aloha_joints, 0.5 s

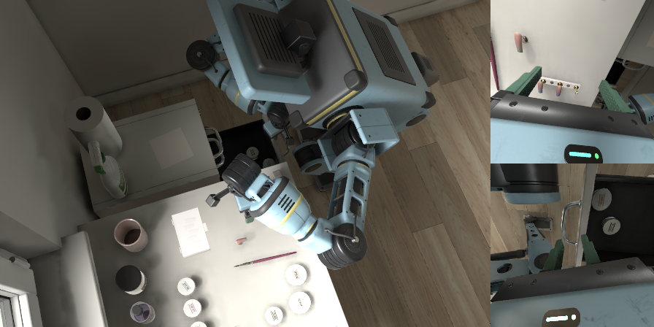R joints 119 -1 -110 127 -111 85 25, 260 20 449, -6 -4 -100, 96 28 -7, 34. L joints 164 61 -86 111 114 -111 55, 491 315 801, 0 0 -100, 0 -100 0, 110. Torso joints 78. Camera 601 707 2152, -10 -34 -94, -95 31 -1
[2.858, 1.070, -1.501, 1.940, 1.982, -1.933, 0.955, 1.00, 2.074, -0.018, -1.912, 2.210, -1.942, 1.489, 0.435, 0.31, 0.078]

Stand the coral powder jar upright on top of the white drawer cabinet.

[2.858, 1.070, -1.501, 1.940, 1.982, -1.933, 0.955, 1.00, 2.127, 0.044, -1.906, 2.069, -1.905, 1.339, -0.128, 0.42, 0.078]
